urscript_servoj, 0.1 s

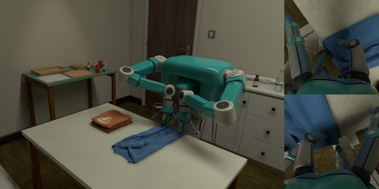R joints 85 24 -92 130 62 -82 -73, 267 -35 13, 18 6 -98, -93 -32 -19, 34, tips 0 -24 123, 96 0 108, 0 24 123, -96 0 109. L joints 72 31 -83 133 -119 97 134, 279 94 13, 18 6 -98, 93 31 19, 34, tips 0 24 123, 92 0 112, 0 -23 123, -95 0 110. Torso joints 376. Base. Camera 1328 719 655, -70 -63 -33, -68 73 3
servoj([1.4832, 0.4268, -1.6031, 2.2644, 1.0865, -1.4254, -1.2732]) # right
rq_move(187) # right
set_thumb([0.000, -0.024, 0.123]) # right
set_index([0.096, 0.000, 0.108]) # right
set_middle([0.000, 0.024, 0.123]) # right
set_ring([-0.096, 0.000, 0.109]) # right
servoj([1.2569, 0.5420, -1.4487, 2.3237, -2.0810, 1.6986, 2.3390]) # left
rq_move(187) # left
set_thumb([0.000, 0.024, 0.123]) # left
set_index([0.092, 0.000, 0.112]) # left
set_middle([0.000, -0.023, 0.123]) # left
set_ring([-0.095, 0.000, 0.110]) # left
set_torso([0.376])
set_base([0.000, 0.000, 0.0000])

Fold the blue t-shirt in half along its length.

servoj([1.4796, 0.4272, -1.6108, 2.2730, 1.0582, -1.4270, -1.2603]) # right
set_ring([-0.096, 0.000, 0.108]) # right
servoj([1.2594, 0.5323, -1.4605, 2.3255, -2.0956, 1.7126, 2.3516]) # left
set_index([0.096, 0.000, 0.108]) # left
set_middle([0.000, -0.024, 0.123]) # left
set_ring([-0.096, 0.000, 0.109]) # left
set_base([0.000, 0.000, 0.0002])
